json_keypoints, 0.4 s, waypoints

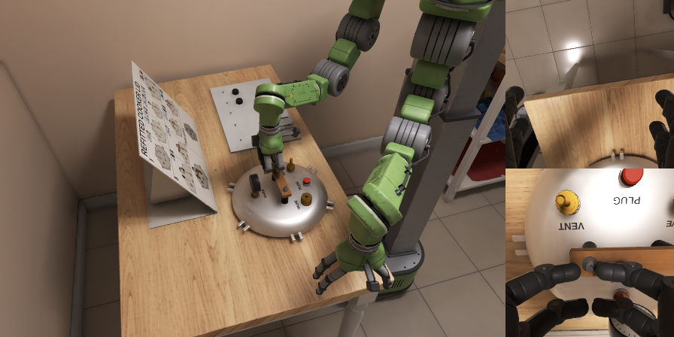R 459 116 876, 0 0 -100, -11 99 0, 13, tips 18 -15 131, 18 14 131, -18 9 128, -18 -9 128. L 356 552 938, 0 -1 -100, 100 -8 0, 126, tips 18 74 147, 18 -74 147, -18 -74 147, -18 74 147. Base. Camera 613 937 1730, -8 -69 -72, -99 15 -3
{"right": {"points": [458.8, 115.6, 996.0, 460.6, 99.6, 875.9, 457.0, 132.2, 876.0], "thumb": [18.4, -15.1, 130.9], "index": [18.4, 13.7, 130.6], "middle": [-18.4, 9.2, 128.4], "ring": [-18.4, -9.3, 128.4]}, "left": {"points": [356.3, 553.1, 1057.8, 428.8, 546.3, 937.7, 283.2, 558.5, 937.9], "thumb": [18.4, 74.0, 146.6], "index": [18.4, -74.1, 146.5], "middle": [-18.4, -74.1, 146.5], "ring": [-18.4, 74.1, 146.5]}, "base": [0.0, 0.0, 0.000]}

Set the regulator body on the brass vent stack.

{"right": {"points": [458.3, 96.7, 1027.0, 460.2, 77.9, 907.0, 456.1, 115.6, 907.1], "thumb": [18.4, -16.4, 130.8], "index": [18.4, 17.2, 130.5], "middle": [-18.4, 15.8, 130.6], "ring": [-18.4, -15.3, 130.4]}, "left": {"points": [356.3, 552.0, 1058.2, 428.7, 544.4, 938.1, 283.3, 558.9, 938.4]}, "base": [0.1, -0.1, 0.000]}
